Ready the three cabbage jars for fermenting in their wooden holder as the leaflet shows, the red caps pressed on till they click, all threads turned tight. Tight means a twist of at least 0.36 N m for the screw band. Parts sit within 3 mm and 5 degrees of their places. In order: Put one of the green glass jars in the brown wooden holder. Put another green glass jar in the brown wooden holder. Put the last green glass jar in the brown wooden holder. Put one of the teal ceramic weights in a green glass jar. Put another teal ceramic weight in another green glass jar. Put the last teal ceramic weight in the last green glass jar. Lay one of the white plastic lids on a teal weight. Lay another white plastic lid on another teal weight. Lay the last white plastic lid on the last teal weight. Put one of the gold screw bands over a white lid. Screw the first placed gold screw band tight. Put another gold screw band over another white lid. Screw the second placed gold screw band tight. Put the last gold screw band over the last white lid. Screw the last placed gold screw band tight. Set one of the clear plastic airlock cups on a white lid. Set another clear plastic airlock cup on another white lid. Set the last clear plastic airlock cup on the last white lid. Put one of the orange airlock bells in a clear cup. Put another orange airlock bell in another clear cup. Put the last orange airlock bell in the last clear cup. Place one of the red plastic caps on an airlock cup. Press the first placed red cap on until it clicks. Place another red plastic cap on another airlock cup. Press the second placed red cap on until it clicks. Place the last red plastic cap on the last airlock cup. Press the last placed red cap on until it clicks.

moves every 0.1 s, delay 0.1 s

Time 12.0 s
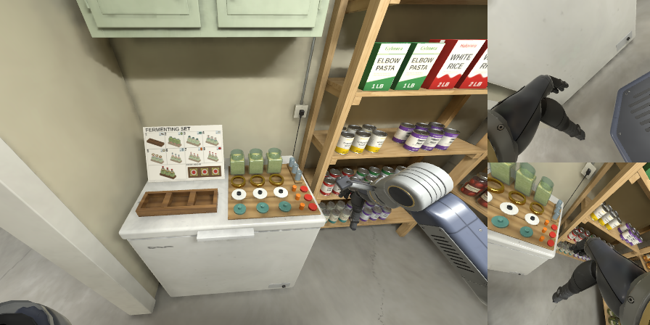C537 R578608332500600500522500598096t515488623i521606624m504606625r487607622l472604602e617596256 L444748269500600500487500401096t515512623i521394624m504394625r487393622l472396602e479634241 E507536

B550543538
B550543538
B549542538
B546539536
B542536533
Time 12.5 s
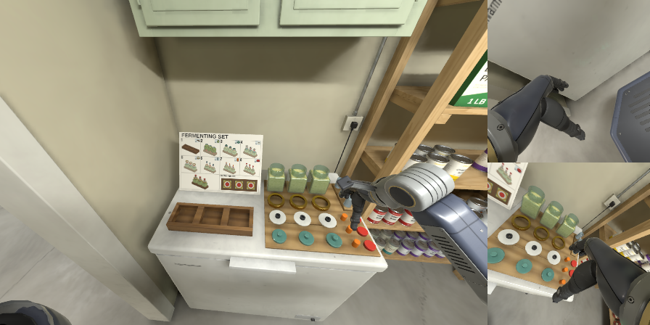C537 R579608332500600500522500597096t515488623i521606624m504606625r487607622l472604602e617596255 L444748269500600500487500401096t515512623i521394624m504394625r487393622l472396602e479634240 E507536

R500499497 B537532528
B531526524
B524520518
B517513513
B509506506
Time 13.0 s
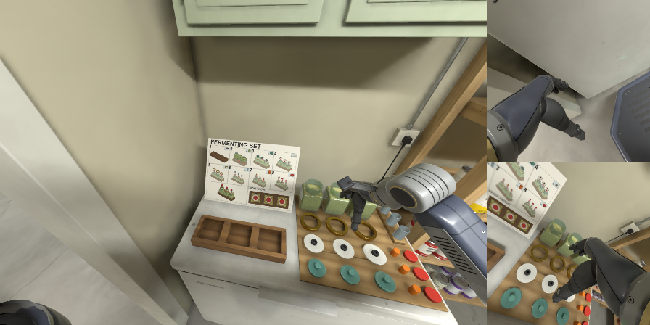C537 R579608331500600500522500597096t515488623i521606624m504606625r487607622l472604602e618596254 L445748268500600500487500401096t515512623i521394624m504394625r487393622l472396602e480634239 E507536

hold
hold
hold
hold
hold
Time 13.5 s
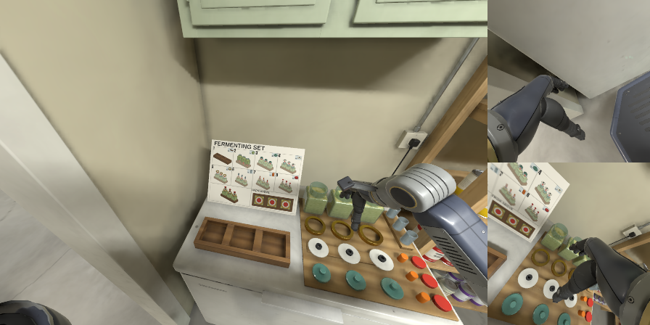C537 R579608332500600500522500597096t515488623i521606624m504606625r487607622l472604602e617596255 L444748269500600500487500401096t515512623i521394624m504394625r487393622l472396602e479634241 E507536

hold
hold
hold
E497502
E479515
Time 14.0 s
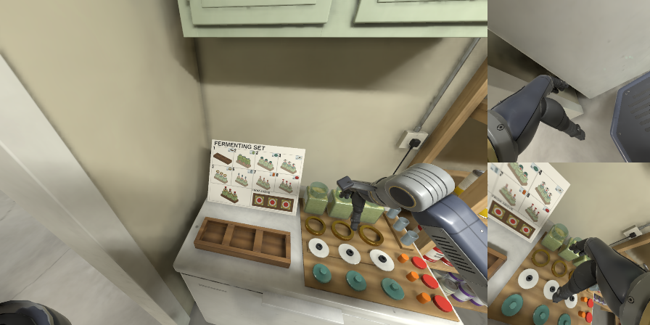C537 R579608332500600500522500597096t515488623i521606624m504606625r487607622l472604602e617596255 L444748269500600500487500401096t515512623i521394624m504394625r487393622l472396602e479634241 E507536

E452535
E428552
E423555
E442542
hold
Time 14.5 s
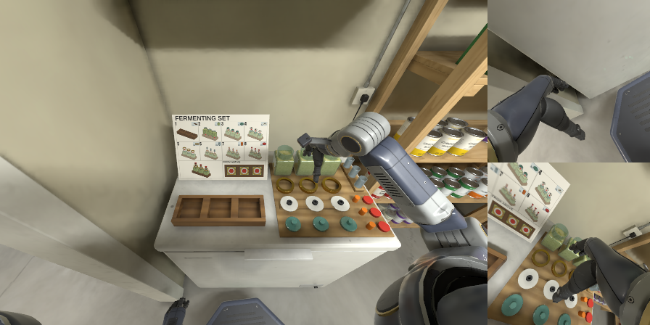C547 R550604350500600500497500600096t515488623i521606624m504606625r487607622l472604602e607592285 L435744255500600500513500401096t515512623i521394624m504394625r487393622l472396602e476630237 E492547

hold
hold
hold
hold
hold
R496502506
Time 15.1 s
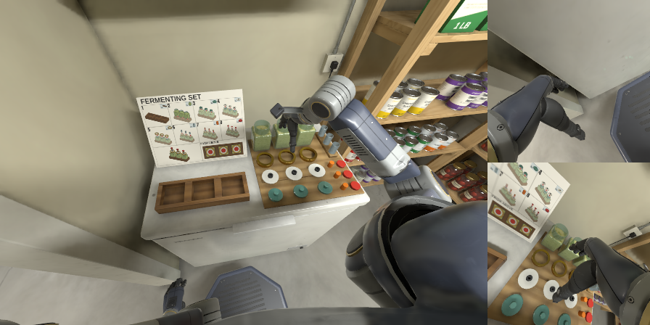C552 R536602356500600500486500599096t515488623i521606624m504606625r487607622l472604602e600591298 L433742249500600500524500403096t515512623i521394624m504394625r487393622l472396602e476629235 E486552

R493505515
R489510525
R485513534
R483514539e484497518
R483515540501499500500e482495519
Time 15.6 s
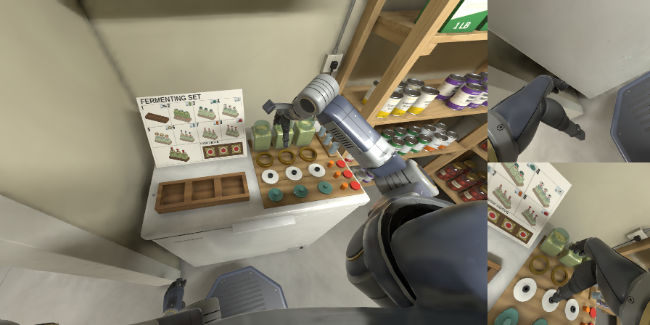C552 R532607367500600499486501599096t515488623i521606624m504606625r487607622l472604602e595591303 L433742249500600500524500403096t515512623i521394624m504394625r487393622l472396602e476629235 E486552

R484515540e479496519
R483515540e477496519
R483514539
R485513536
R489509528
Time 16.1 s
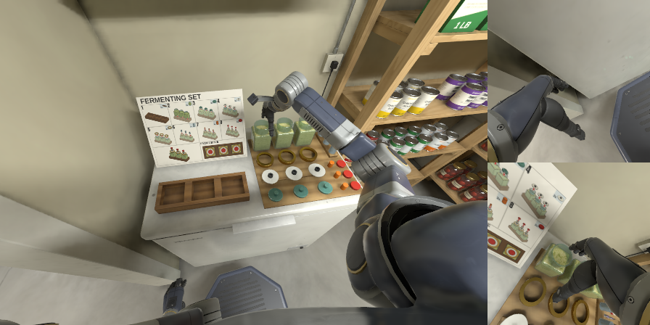C552 R523615389500600499485501599096t515488623i521606624m504606625r487607622l472604602e583588314 L433742249500600500524500403096t515512623i521394624m504394625r487393622l472396602e476629235 E486552

R493505518
R496501508
hold
hold
hold
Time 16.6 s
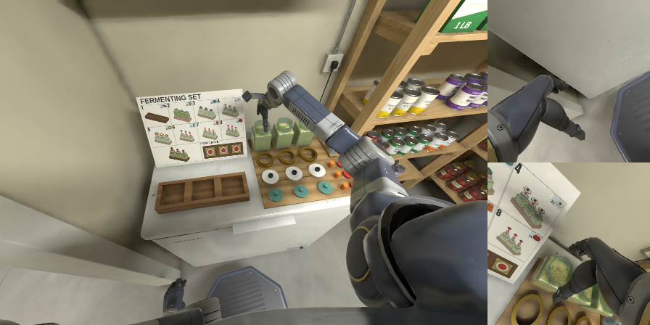C552 R520618399500600500485500599096t515488623i521606624m504606625r487607622l472604602e577587318 L433742249500600500524500403096t515512623i521394624m504394625r487393622l472396602e476628235 E486552

R500508499500499500500
R500518499
R500526498e500510495
R500528499e500511494
R500525499e499511495
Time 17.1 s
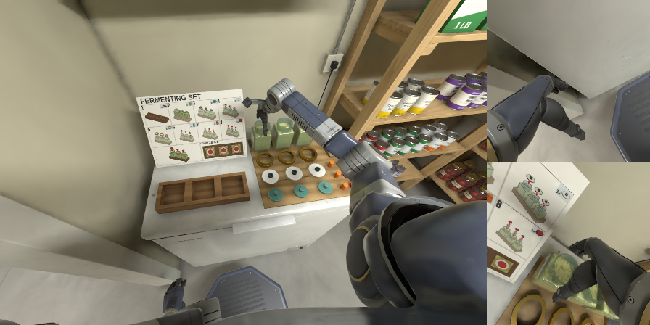C552 R520626399500600500484500599096t515488623i521606624m504606625r487607622l472604602e577590316 L433742249500600500524500403096t515512623i521394624m504394625r487393622l472396602e476629235 E486552

R500519499
R500510498
hold
hold
Rt500504501m500496500r500496500l500497502
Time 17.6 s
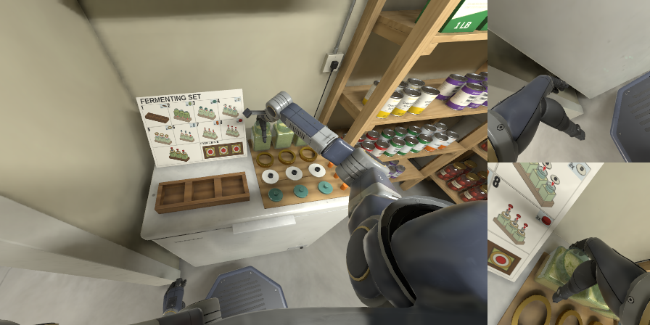C552 R520634399500600500484500599096t515488623i521606624m504606625r487607622l472604602e577594314 L433742249500600500524500403096t515512623i521394624m504394625r487393622l472396602e476628235 E486552

Rt500512501m500488500r500488500l500491505
Rm500488500r500488500
Rt500511500m500488500r500489500l501491504
Rt500507502i500494502m500501500r500502500l500501499
Rt501524502i499485504m500497500
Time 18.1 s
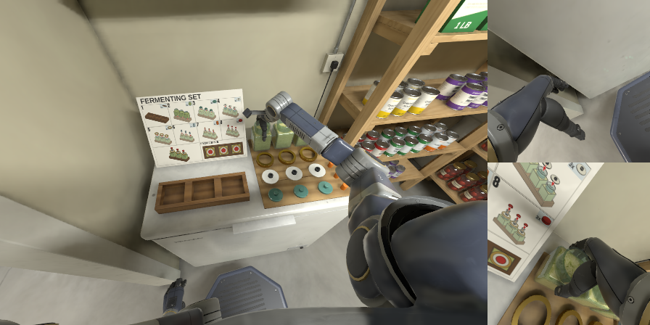C552 R520634399500600500484500599086t515499624i521606624m504595625r487595622l472594608e577594314 L433742249500600500524500403096t515512623i521394624m504394625r487393622l472396602e476628235 E486552

Rt502542498i499477505m500492500l500504498
Rt502545496i499479504m500489500r500495500
R500499500t503546493i499479503m500487499l500501499
R500491499r500494500
R500482496i499482502r500495500
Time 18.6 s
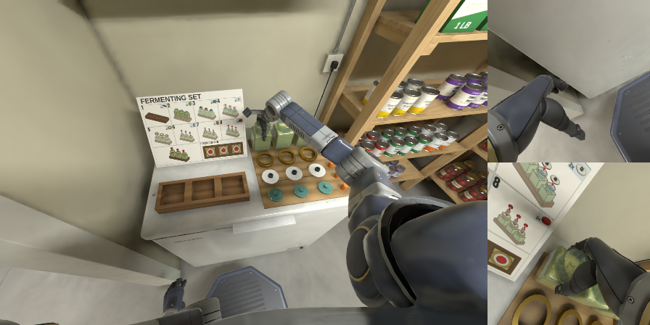C552 R520634398500600498484502599080t515501625i521598627m504595625r487595622l473593608e576593315 L433742249500600500524500403096t515512623i521394624m504394625r487393622l472396602e476628235 E486552

R500474483t502545493i500484502
R500473466e518499490
R499477453e519504486
R495485448e516509485
R489491448e509510488
